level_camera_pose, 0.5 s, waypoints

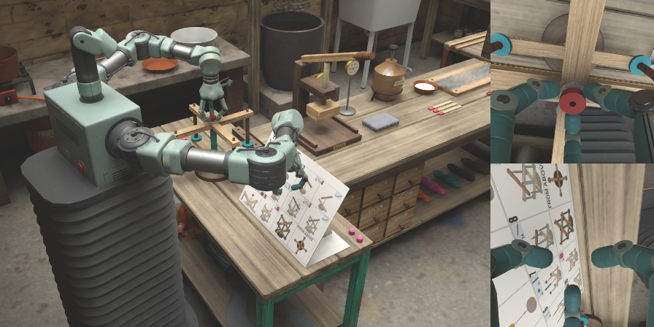R 119 968 1281, 0 100 -1, -99 0 11, 42, tips 0 -29 133, 25 14 133, -25 15 133. L -132 945 1719, 0 100 0, 94 0 -34, 29, tips 0 22 145, 21 -11 146, -20 -11 146. Base. Camera 1959, 0 56 83, 100 1 0
R530742570500600499401500511042t500500500i500500500m500500500 L467736680500600500594500466029t500500500i500500500m500500500 B500500500

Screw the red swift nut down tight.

L467736680500600500570500572035t500504501i502498501m498498501
